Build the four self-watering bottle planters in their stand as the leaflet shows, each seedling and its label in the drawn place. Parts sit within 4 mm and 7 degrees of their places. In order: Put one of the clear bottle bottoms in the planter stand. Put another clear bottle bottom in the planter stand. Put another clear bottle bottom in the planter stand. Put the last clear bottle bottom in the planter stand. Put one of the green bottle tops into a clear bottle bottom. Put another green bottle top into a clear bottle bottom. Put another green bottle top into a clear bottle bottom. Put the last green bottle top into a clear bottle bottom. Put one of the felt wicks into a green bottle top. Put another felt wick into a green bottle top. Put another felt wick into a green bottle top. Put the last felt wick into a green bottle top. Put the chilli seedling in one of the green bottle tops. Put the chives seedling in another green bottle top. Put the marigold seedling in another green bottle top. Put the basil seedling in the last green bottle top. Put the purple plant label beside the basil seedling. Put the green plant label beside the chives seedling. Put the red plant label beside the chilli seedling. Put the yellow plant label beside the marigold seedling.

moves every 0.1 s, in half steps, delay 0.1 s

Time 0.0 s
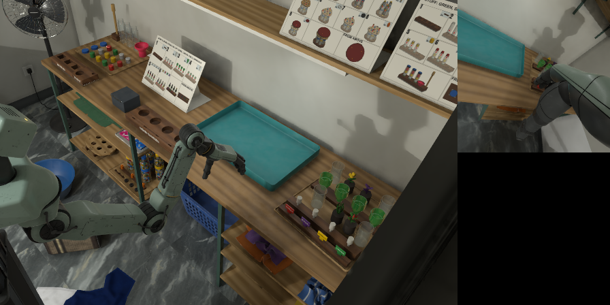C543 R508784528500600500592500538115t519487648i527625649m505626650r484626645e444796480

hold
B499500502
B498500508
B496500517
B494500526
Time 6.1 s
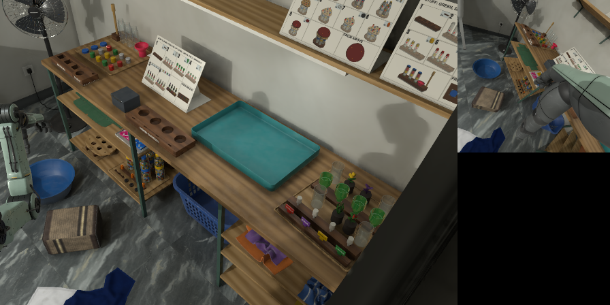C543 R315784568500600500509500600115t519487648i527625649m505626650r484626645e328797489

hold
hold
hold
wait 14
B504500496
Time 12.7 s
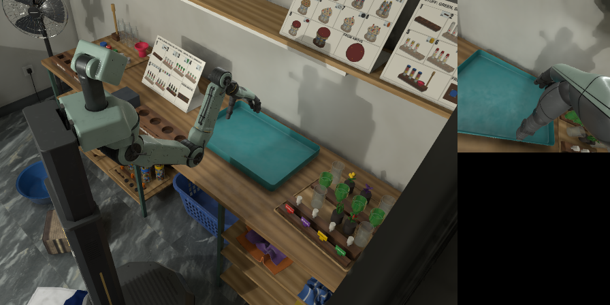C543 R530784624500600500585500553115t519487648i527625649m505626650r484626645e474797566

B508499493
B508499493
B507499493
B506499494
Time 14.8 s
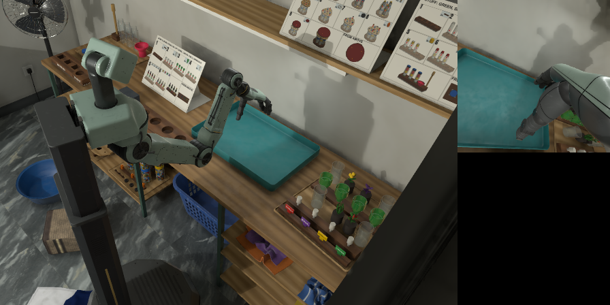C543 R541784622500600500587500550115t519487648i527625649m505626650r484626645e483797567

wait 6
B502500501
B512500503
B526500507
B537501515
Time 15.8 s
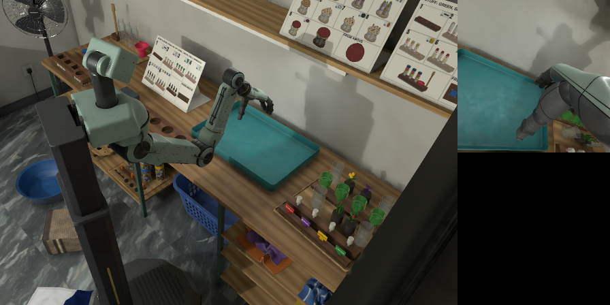C543 R547783622501600500588499547115t519487648i527625649m505626650r484626645e489797567

B544502529
R496498504 B546502538
R502506511 B528501518
R501500499 B509501507
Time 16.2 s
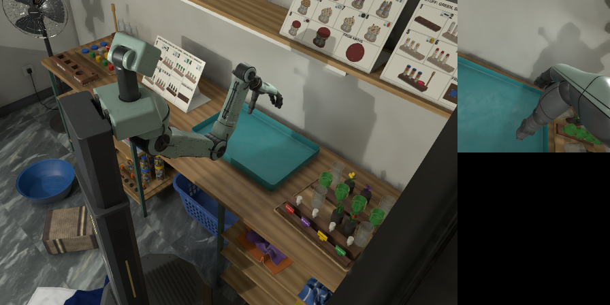C543 R557785639500600499585501552115t519487648i527625649m505626650r484626645e500797580

R489488485 B500501493
B500501474
R500498497 B504501460
R514510503 B508501453
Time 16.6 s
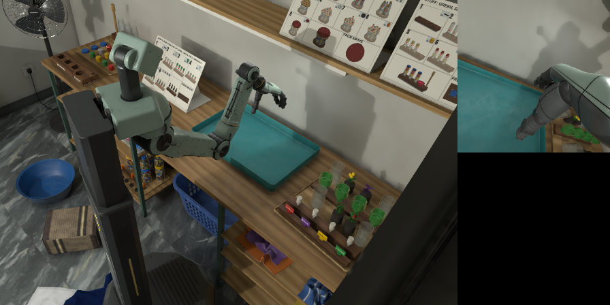C543 R561783632501600500587499548115t519487648i527625649m505626650r484626645e502797578

B509500453
B508501459
B505501472
B502501487
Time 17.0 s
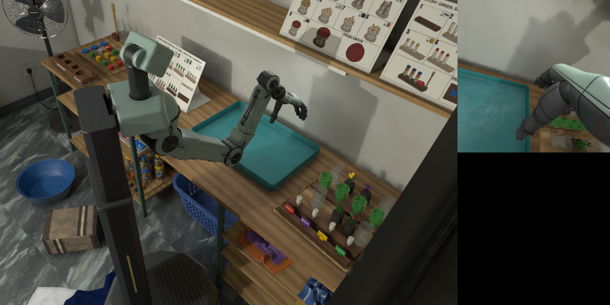C543 R582784614500600500593500536115t519487648i527625649m505626650r484626645e516797568

R498502507
hold
hold
hold
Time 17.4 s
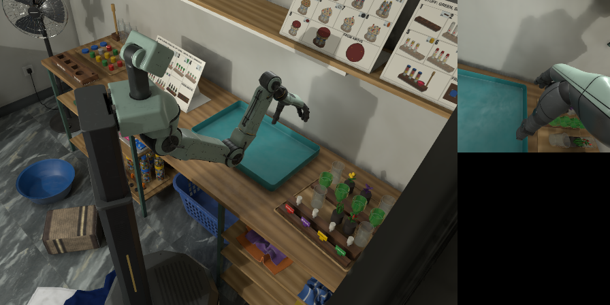C543 R582784614500600500593500535115t519487648i527625649m505626650r484626645e516797568

hold
hold
hold
hold
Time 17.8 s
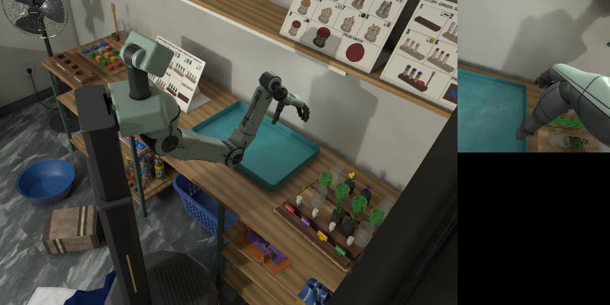C543 R582784614500600500593500536115t519487648i527625649m505626650r484626645e516797568

hold
B500500500
Ri501500500r500492501
Ri502500500m501500500r500462497
Ri503500500m502500500r502428468
Rm503500500r502436444
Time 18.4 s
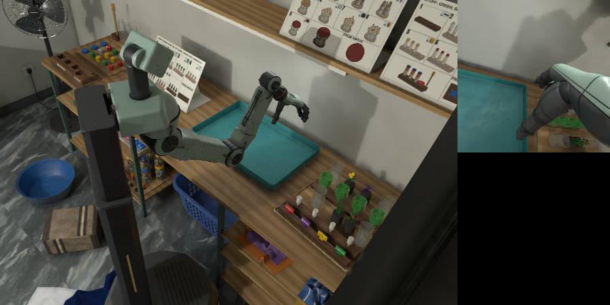C543 R582784614500600500593500536115t519487648i529625649m506626650r483600645e516797568

Rr504466441
hold
hold
Rr500500496
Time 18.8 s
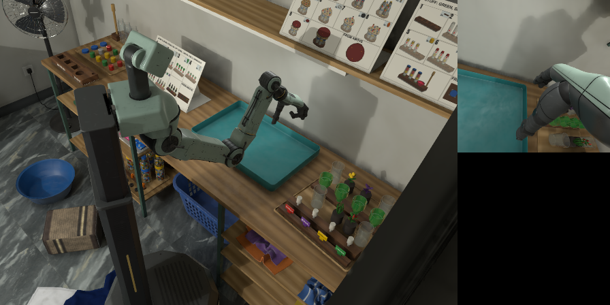C543 R582784614500600500593500536115t520487647i530625649m508626650r487549582e516797568

R506504489500502500500t500503501i500494501m500497500
R517512465500506500500t500506501i500491501m500493500
R529522440500510500500t500509501i500489500m500490500
R539530421500514500500t500510500i500490500m500490500
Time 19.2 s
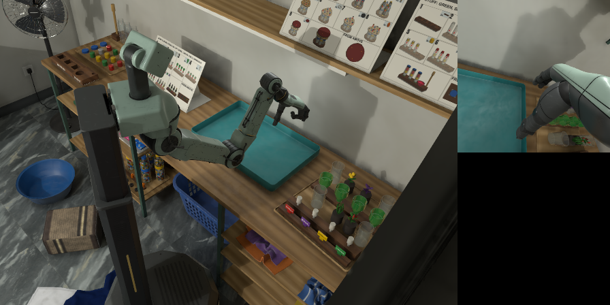C543 R584785611500600500594500534112t520490648i530619650m508623650r487549580e517798566

R543532411500516500500t500510500i500490500m500490500
R546534408500516500500t500511500i500490500m500489500
R545534410500516500500t500511500i500496500m500489500
R545534410500516500500t500505500i501496500m500495500
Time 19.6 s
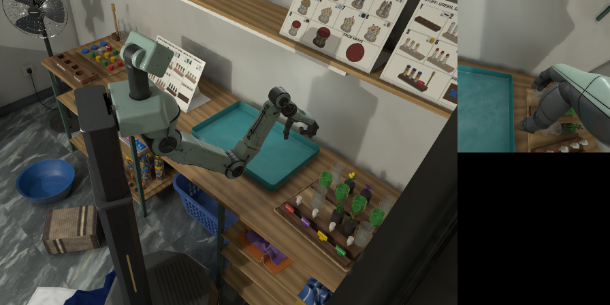C543 R595793590500600500598500521082t520505649i530604650m508607650r487549580e519804552

R545532410499516499500t500504500m500496500
R545534410499516499500t500505500i500496500m500497500
R546534411500516500500t499500500i500499500m500499500
R545534410500516500500t500501500i500499500m500499500
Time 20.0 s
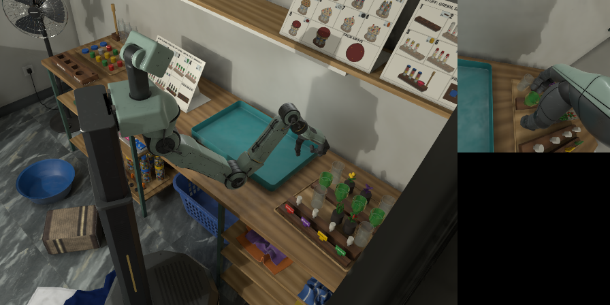C543 R605801569500600500600500509071t520511649i531601650m508601650r487549580e521807541

R545536410499516499500
R543536411499516499500
R537536422499514499500
R528536444499510499500
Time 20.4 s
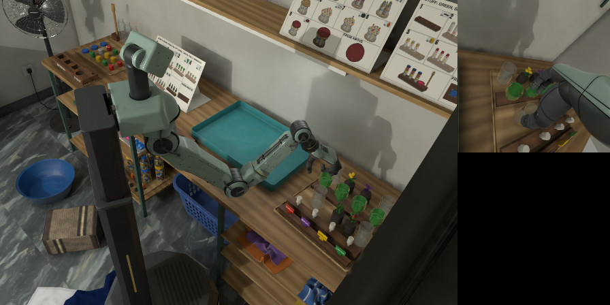C543 R615809550499600501600501497071t520511649i531601650m508601650r487549580e521808532

R517528468499506499500
R506512489499504499500
hold
R499500501
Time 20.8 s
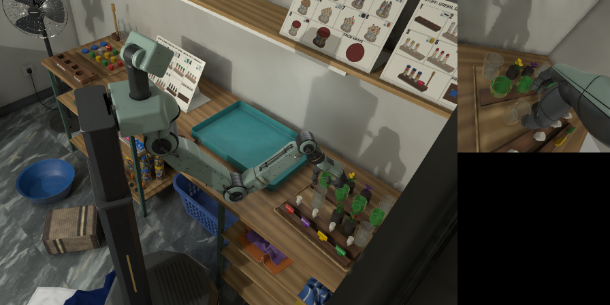C543 R618814544500600500600500492071t520511649i531601650m508601650r487549580e521809530

hold
hold
hold
hold
R486512502
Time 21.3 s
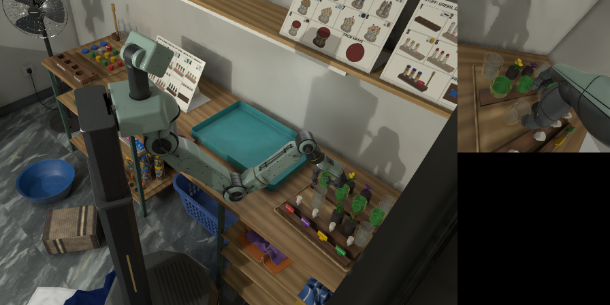C543 R618814544500600500600500492071t520511649i531601650m508601650r487549580e521809530

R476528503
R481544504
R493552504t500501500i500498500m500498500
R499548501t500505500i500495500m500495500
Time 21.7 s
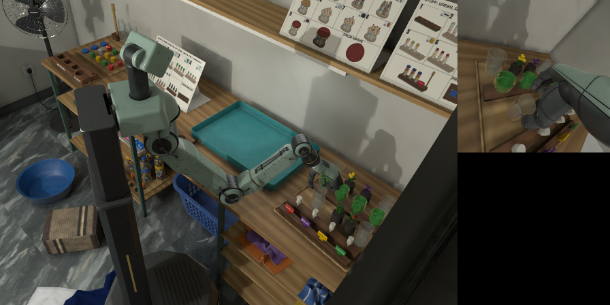C543 R614821544500600500600500492071t520511649i531601650m508601650r487549580e514814530

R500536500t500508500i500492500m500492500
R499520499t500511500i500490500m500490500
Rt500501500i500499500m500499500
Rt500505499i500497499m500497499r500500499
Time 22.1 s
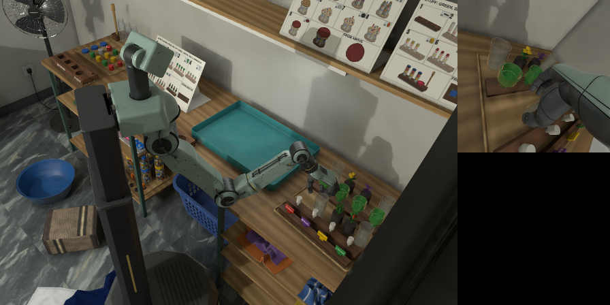C543 R614828544500600500600500492052t520520649i531591650m508592650r487549580e512816529

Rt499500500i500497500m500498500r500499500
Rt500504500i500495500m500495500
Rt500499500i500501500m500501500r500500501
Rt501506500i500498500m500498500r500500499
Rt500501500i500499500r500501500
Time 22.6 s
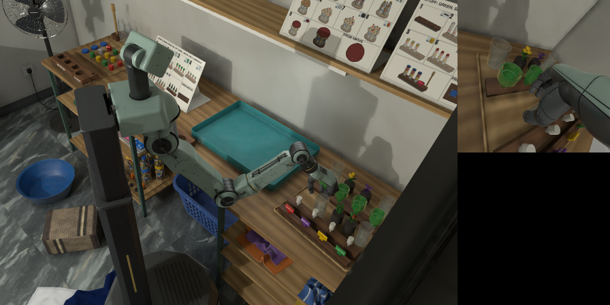C543 R614828544500600500600500492048t519522649i531589650m508589650r487548580e512816529

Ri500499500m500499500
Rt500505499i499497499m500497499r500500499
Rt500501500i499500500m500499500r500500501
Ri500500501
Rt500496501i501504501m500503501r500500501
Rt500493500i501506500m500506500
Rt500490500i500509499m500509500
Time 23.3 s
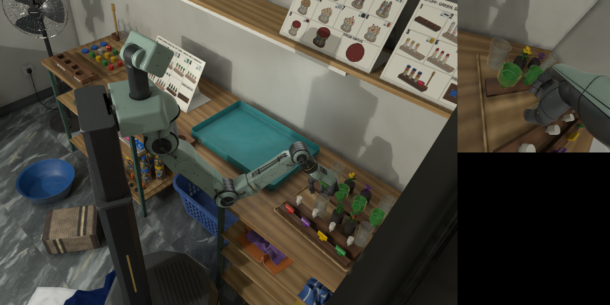C543 R614828544500600500600500492044t520525649i531588650m508588650r487549580e512816529

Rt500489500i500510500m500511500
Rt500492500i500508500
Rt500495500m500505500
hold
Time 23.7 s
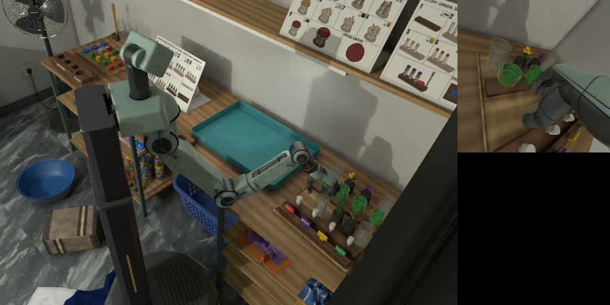C543 R614828544500600500600500492069t519512649i531601650m508600650r487549580e512816529

hold
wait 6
R500490492500492500500
R501478480500482500500
R498466469500476500500
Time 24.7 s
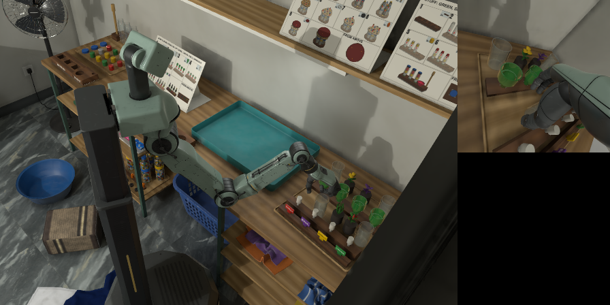C543 R614826543500600500600500497071t519511649i531601650m508601650r487549580e513815527

R499462463500472500500
R500460462501472501500
R499460463501474501500
R498468472500478500500
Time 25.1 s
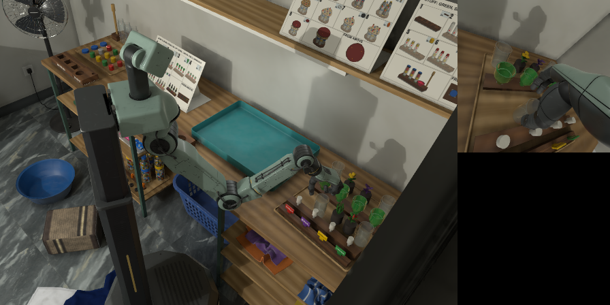C543 R614817535500600500598500518071t519511649i531601650m508601650r487549580e518812521

R499478482500484500500
R499488490500492500500
R500498497
hold
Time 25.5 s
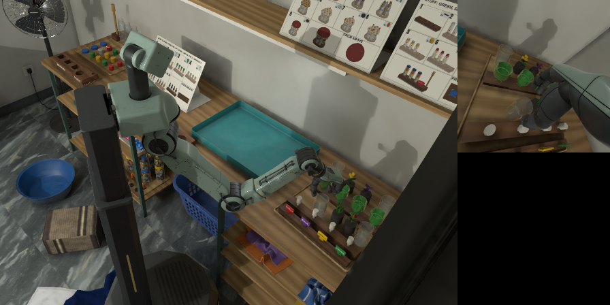C543 R614813531501600500596500528071t519511649i531601650m508601650r487549580e520811519

hold
hold
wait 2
R500518500501500501500
R500536500
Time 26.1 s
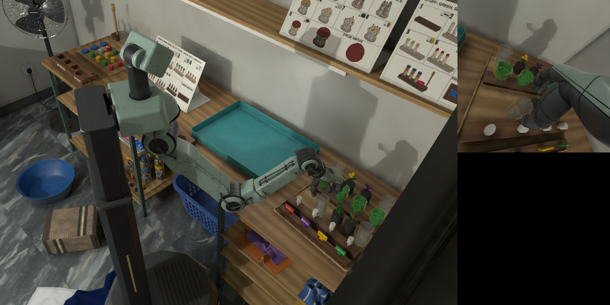C543 R614814531500600500596500528071t519511649i531601650m508601650r487549580e519811518

R500548500
R500548500t500503500i500498500m500498500
R500544500t500506500i500495500m500495500
R500532500t500509500i500491500m500492500
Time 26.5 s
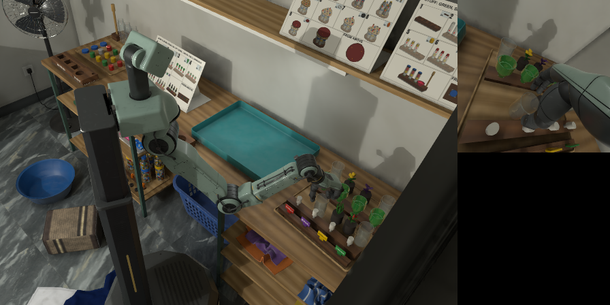C543 R614824531499600500596500528069t520512649i531600650m508600650r487549580e515815518

R500518500t500511500i500490500m500490500
Rt500501500i500499500m500499500
Rt500505500i499498500m500498500r500500498
Rt500509499i499496500m500496499r500500496
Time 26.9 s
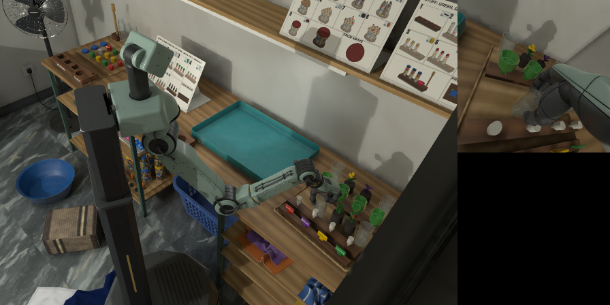C543 R614828531500600500596500528055t520519649i531593650m508594650r487549580e514815518

Rt501513498i499493499m500493498
Rr500500496
Rt501513498i500493499m500492499r500500497
Rm500493499r500500497
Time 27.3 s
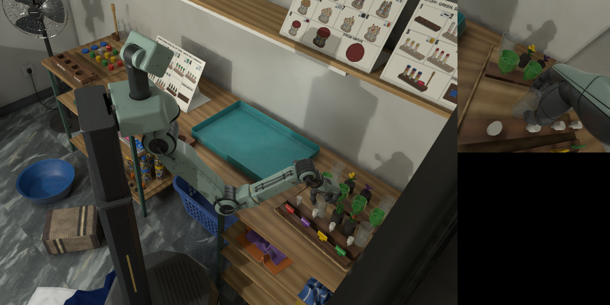C543 R614828531500600500596500528051t520522649i530591650m508592649r487549575e514815518

Rr500501497
Rr500501497
hold
Rr500501497
